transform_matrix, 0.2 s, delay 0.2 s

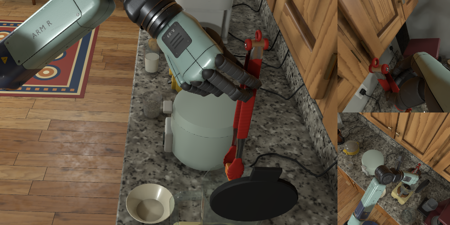R 17 -582 559, 9 -81 -58, -99 -11 0, 16, tips 15 31 125, 24 61 126, 6 62 126, -11 42 56, -22 42 51. Camera -448 -451 877, 77 -4 -64, 0 -100 6
matrix: 0.065 -0.993 0.094 0.017 -0.580 -0.114 -0.807 -0.582 0.812 -0.002 -0.583 0.559; gripper: 0.016; thumb: 0.015 0.031 0.125; index: 0.024 0.061 0.126; middle: 0.006 0.062 0.126; ring: -0.011 0.042 0.056; little: -0.022 0.042 0.051

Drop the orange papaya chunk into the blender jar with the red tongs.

matrix: 0.077 -0.993 0.087 0.009 -0.655 -0.116 -0.747 -0.611 0.752 0.000 -0.660 0.482; gripper: 0.001; thumb: 0.018 0.051 0.118; index: 0.022 0.051 0.123; middle: 0.006 0.053 0.121; little: -0.022 0.042 0.050
